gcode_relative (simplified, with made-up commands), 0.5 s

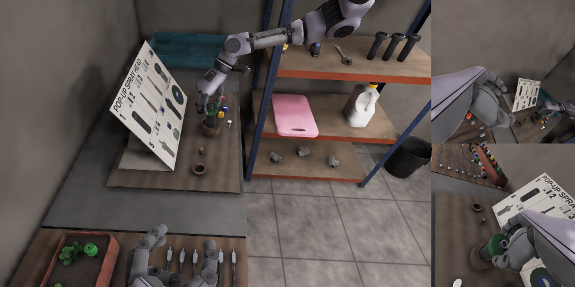R 363 -401 984, -1 0 -100, 79 61 0, 43, tips 14 18 124, 23 76 125, 5 76 125, -12 42 56, -28 40 51. L 431 192 1230, -24 -88 -42, -97 26 0, 52, tips 15 -14 125, 23 -80 126, 5 -81 125, -11 -40 66, -27 -37 60. Base. Camera 409 322 1563, -7 -68 -73, -100 5 4

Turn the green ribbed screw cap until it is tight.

T1 G91 G1 X0.8 Y0.1 Z-0.2 A-0.1 B0.2 C-50.7 S28.6
T2 G91 G1 X0.0 Y0.0 Z0.0 A0.0 B0.0 C0.0 S52.0
